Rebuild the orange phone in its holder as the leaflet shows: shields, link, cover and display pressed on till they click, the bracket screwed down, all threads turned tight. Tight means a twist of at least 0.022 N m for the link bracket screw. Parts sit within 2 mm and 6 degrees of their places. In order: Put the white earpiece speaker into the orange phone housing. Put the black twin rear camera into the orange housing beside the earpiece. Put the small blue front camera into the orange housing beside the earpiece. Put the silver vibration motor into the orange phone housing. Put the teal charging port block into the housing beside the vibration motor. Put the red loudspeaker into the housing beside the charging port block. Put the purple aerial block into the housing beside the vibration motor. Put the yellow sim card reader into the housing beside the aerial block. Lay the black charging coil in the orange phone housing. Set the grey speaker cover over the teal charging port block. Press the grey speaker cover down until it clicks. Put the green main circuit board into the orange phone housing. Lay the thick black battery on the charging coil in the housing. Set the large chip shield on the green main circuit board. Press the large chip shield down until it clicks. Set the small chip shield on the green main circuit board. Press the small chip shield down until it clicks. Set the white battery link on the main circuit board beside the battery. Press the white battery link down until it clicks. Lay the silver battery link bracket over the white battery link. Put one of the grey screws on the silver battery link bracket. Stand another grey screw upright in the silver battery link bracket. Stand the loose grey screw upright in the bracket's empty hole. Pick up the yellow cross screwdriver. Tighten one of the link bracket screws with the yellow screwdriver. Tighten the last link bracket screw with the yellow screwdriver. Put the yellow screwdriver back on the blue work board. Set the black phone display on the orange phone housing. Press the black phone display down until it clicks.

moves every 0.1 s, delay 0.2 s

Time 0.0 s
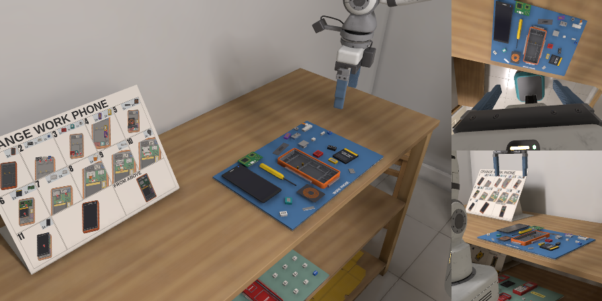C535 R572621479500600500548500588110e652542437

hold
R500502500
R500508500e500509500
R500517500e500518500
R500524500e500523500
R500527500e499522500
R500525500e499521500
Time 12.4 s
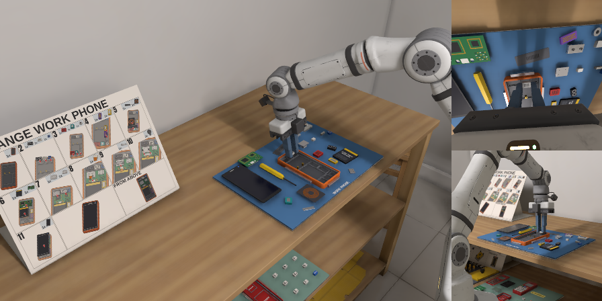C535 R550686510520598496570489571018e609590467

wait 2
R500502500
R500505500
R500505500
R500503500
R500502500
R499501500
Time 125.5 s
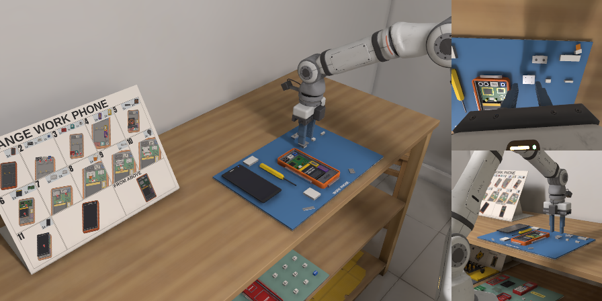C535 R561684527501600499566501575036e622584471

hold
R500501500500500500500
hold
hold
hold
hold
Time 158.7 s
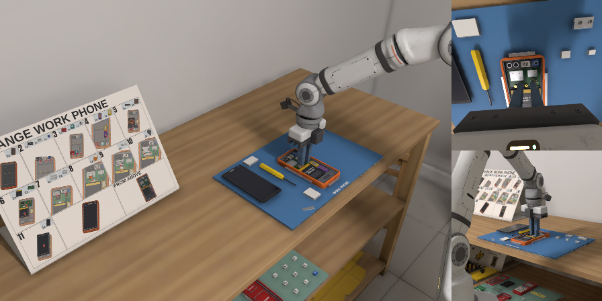C535 R557688502500600500572500570015e622579459

hold
R500502500
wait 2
R500505500
R500508500
R500510500
R500512500
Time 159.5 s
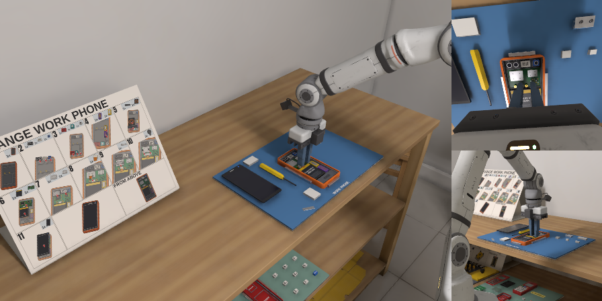C535 R557688502500600500572500570015e622579459

hold
hold
R500508500
R500505500
R500504500
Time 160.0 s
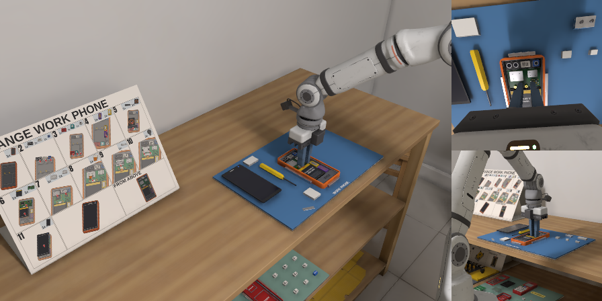C535 R557688502499600500572501570015e622579460

R500502500
hold
R500502500500500500500
hold
hold
R500499499
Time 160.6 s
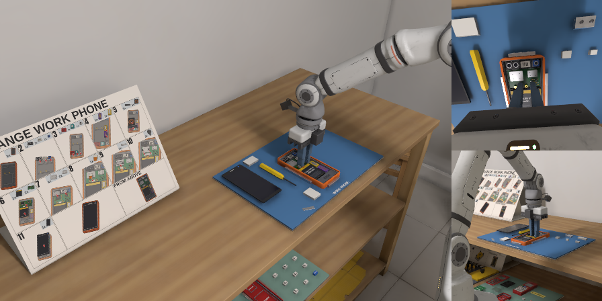C535 R557688502500600499572501570015e622579459

R500496499500499500497
R500491494500496500500
R500488487500492500500
R499490475500483500500
R498494464500475500500
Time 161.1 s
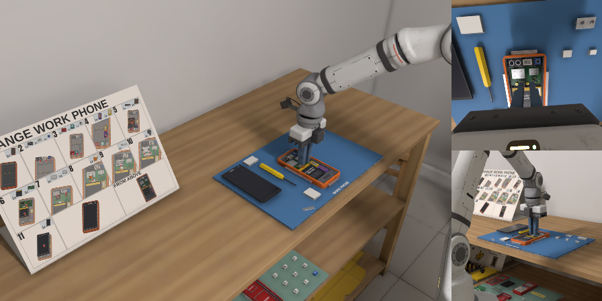C535 R557685499500600499567501574012e623577457

R497497455500470500500
R497498451500468500500
R497499450500467500500
R497500451500466500500
R498501454499468500500
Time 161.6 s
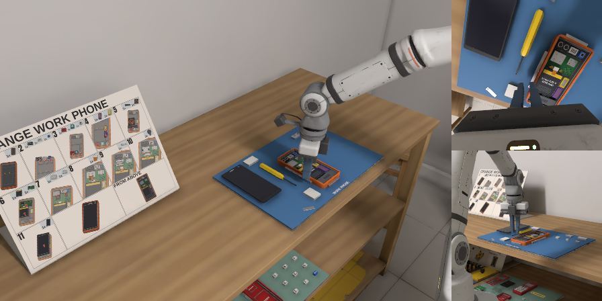C535 R555683476500600500519500598012e626573446

R498502458499472500500
R498505470500480500500
R499508482500488500500
R500508492499494500500
R500506497
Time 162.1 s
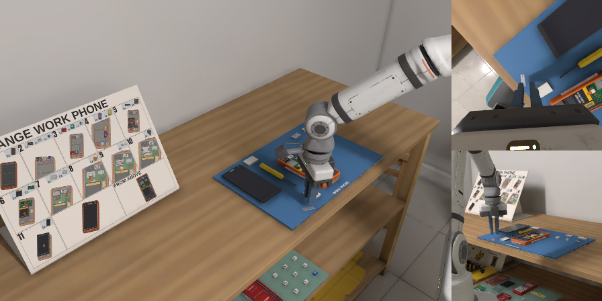C535 R554685458500600500475500597012e627572439

hold
hold
hold
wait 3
R500500500500502500500
R500501500500503500500
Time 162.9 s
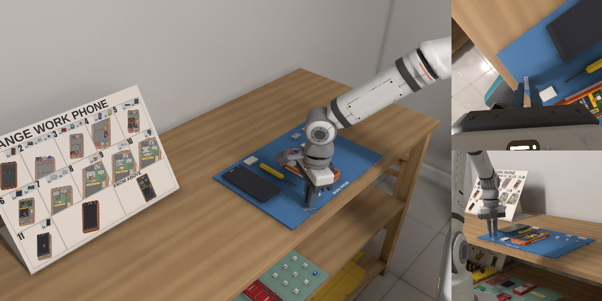C535 R554687457500600499473501596012e626572439

R500505500
R501508500500501500500
R501508500
R500506500
R500505500
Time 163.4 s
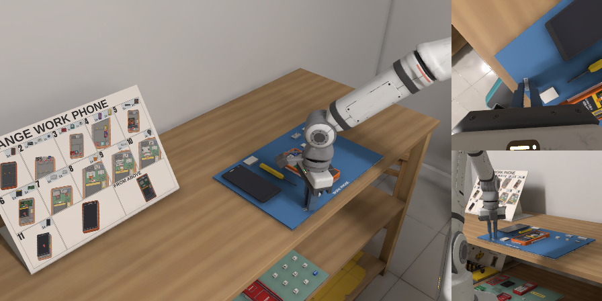C535 R554690457500600499477501597012e624573440

R500504500
R500503500
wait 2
R501503499
R501503498
R501503497
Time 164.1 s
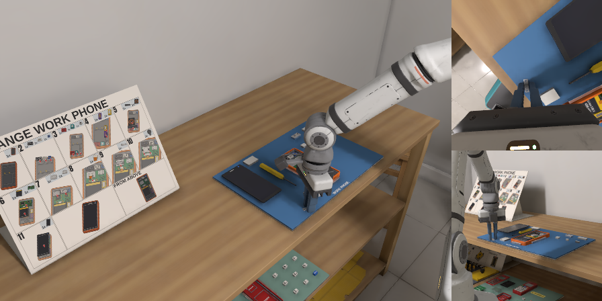C535 R554690457500600500477500597012e624573440

R501503496
R501503496
R501503496
R501503497
R501503497
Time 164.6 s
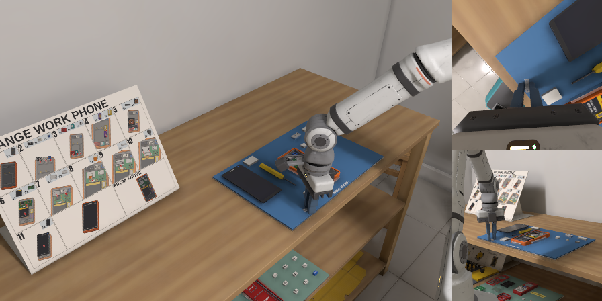C535 R554690455500600500477500597012e624573439

R501503497
R501503496
R501503497
R501503497
R501503496
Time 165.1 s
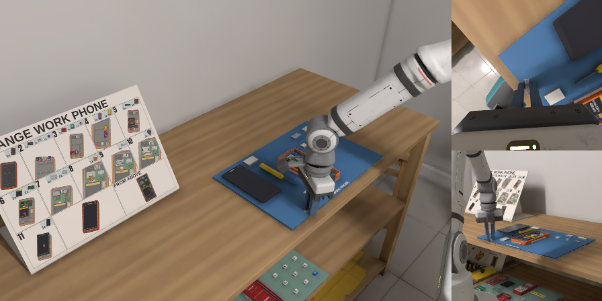C535 R555690454500600500477500597012e624573439

R501503497500501500500
R501503498500505500500
R501503499499510500500
R501503499499513500500
R501503500500514499500
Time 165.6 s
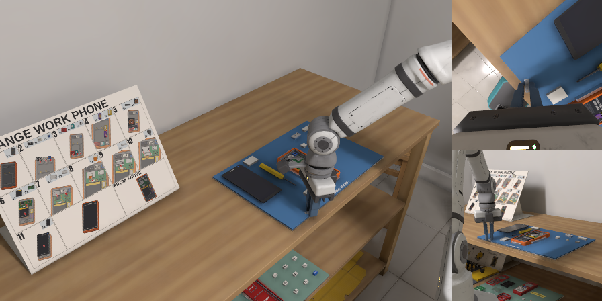C535 R555690453500600500484500599012e625572438

R500503500500514499500
R500503500500514500500
R500503500500514500500
R500503500500514500500
R500503500499514500500
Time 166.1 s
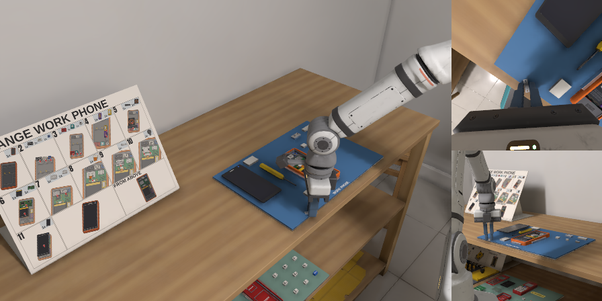C535 R555690453500600500509500600012e625572438

R500503501500513500500
R501503501500513500500
R501503500500514500500
R501503500499514500500
R501503499499514500500
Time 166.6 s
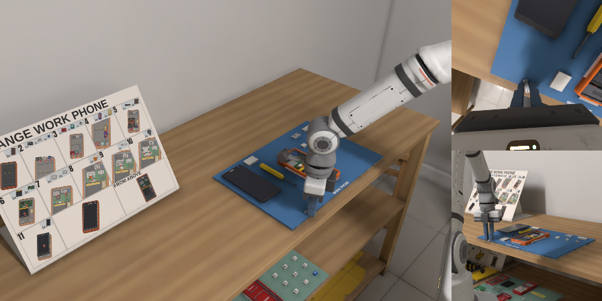C535 R555690453500600500533500594012e625572438

R501503500500514500500
R500503500500513499500
R500503500500513500500
R500503500500514500500
R500503500500514500500
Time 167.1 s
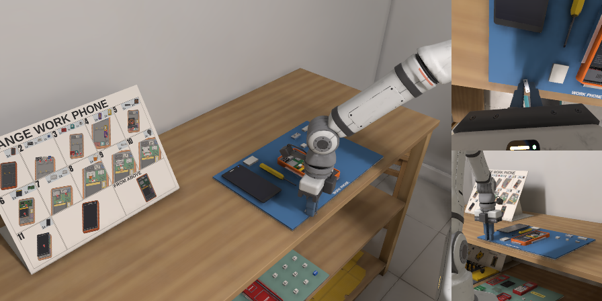C535 R555690453501600500553500585012e625572438

R500503500499514500500
R500503500499514500500
R500503500500513500500
R500503500500513500500
R500503500500513500500
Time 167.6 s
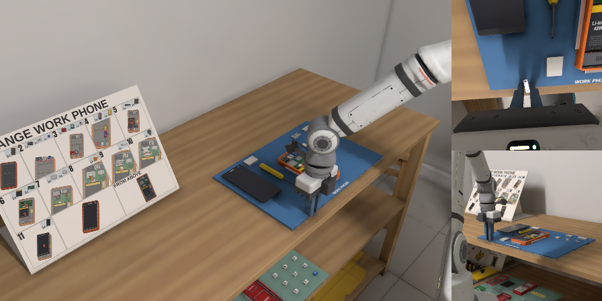C535 R555690453500600500575500566012e625572438

R500503500500508500500
R501503499500502500500
R501500500500495500500
R500498500500490500500
R500497500500492500500
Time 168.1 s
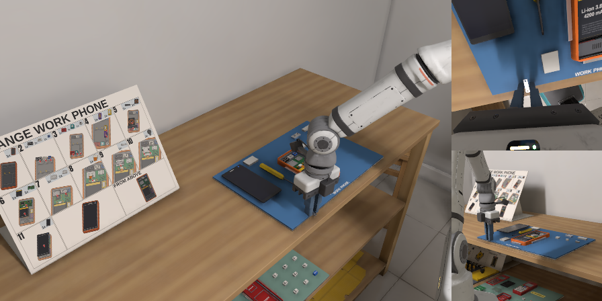C535 R555690453500600500581500558012e625572438

hold
hold
hold
R500496500
R500493500500500500505
R501489499500499500500
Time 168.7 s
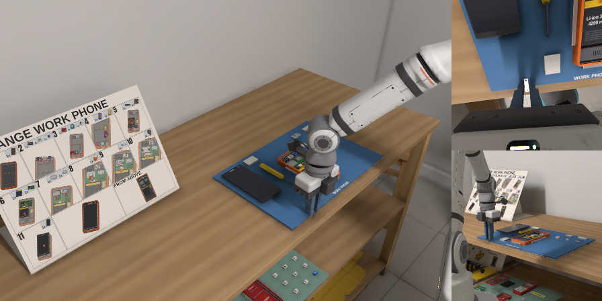C535 R555689453500600500576500565012e626572438

R503487497500498500500
R506489494500497500500
R507493493500496500500
R506501494500497500500
R504506495500498500500
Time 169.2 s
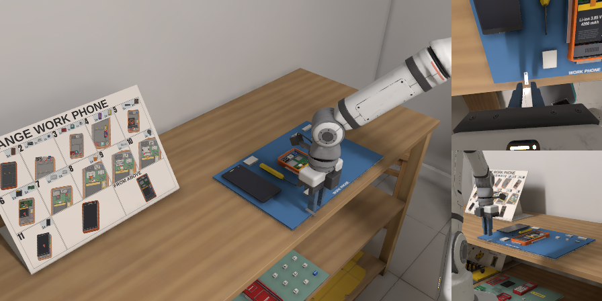C535 R557684451500600500573500568017e630570437

R502507497
R501506499
hold
hold
R500500500
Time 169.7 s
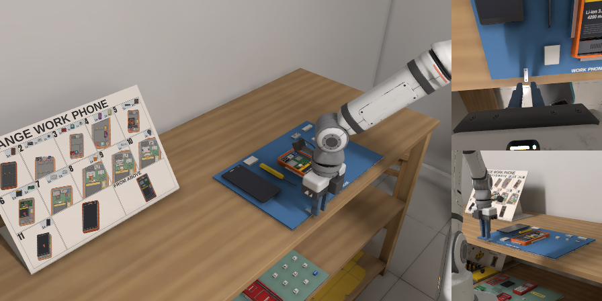C535 R558687450500600500572500569017e630570436

hold
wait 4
R500501500500503500500
R500502500500505500500
R500504500
R500507500
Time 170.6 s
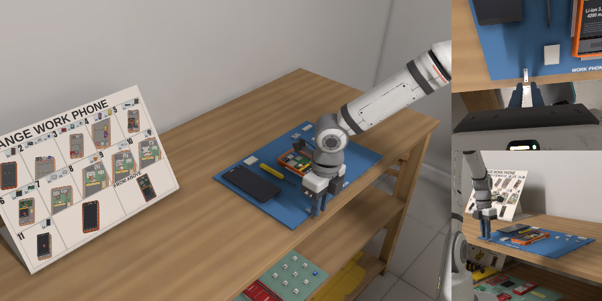C535 R558687450500600500575500567017e629570436

R500508500
R500507500
R500504500
R500503500
hold
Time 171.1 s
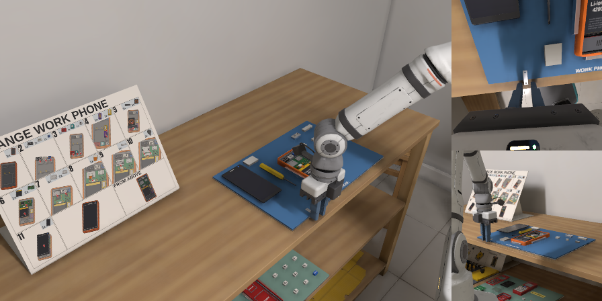C535 R558691450500600500575500566017e627571437

hold
R501499500500501500492
hold
R500500500
hold
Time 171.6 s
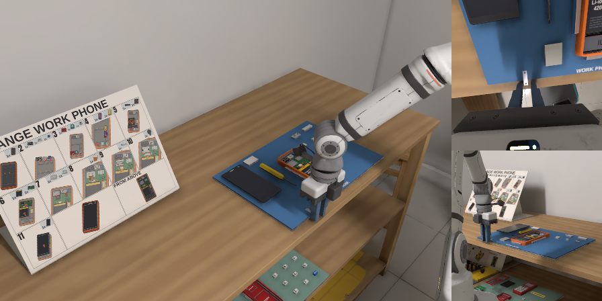C535 R558691450500600500576500566012e627571437

hold
hold
R500496500
R500491501500499500500
R500485506500495500500
R500482512499489501500
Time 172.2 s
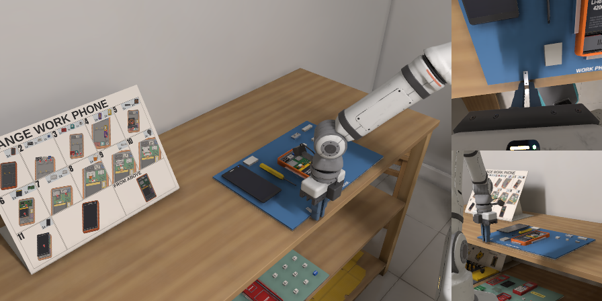C535 R558691450500600500576500566009e627571437

R500484524498479501500
R500488536498470501500
R499493544498463501500
R500498546498460501500
R500500547498459501500
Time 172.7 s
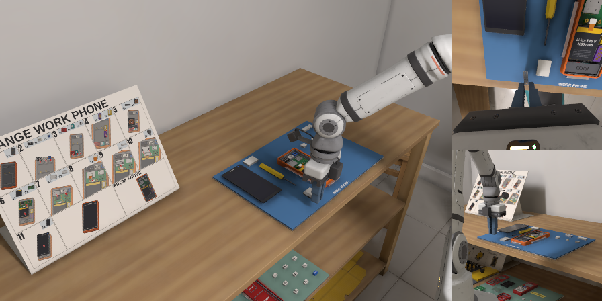C535 R558683460499600497553503585009e631570440

R500500547498458500500
R499500547498458500500
R499501547498459500500
R500502545499461499500
R500503540499465499500
